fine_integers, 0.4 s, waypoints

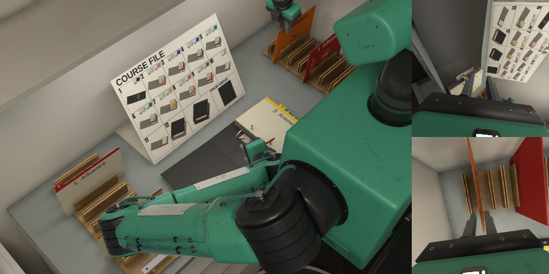R 629 -543 1005, 0 -26 -96, -100 1 0, 19. L 371 -54 1008, 70 -33 -63, 62 -15 77, 28. Base. Camera -86 574 2086, 42 -43 -79, -72 -70 0
62907,-54303,100521,20663,-20916,2794,1947,37134,-5355,100833,18664,13589,5309,2801,0,0,0

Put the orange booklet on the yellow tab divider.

62759,-54704,98674,20673,-20916,2734,13,37076,-5308,100862,18662,13587,5310,2801,8,4,-2
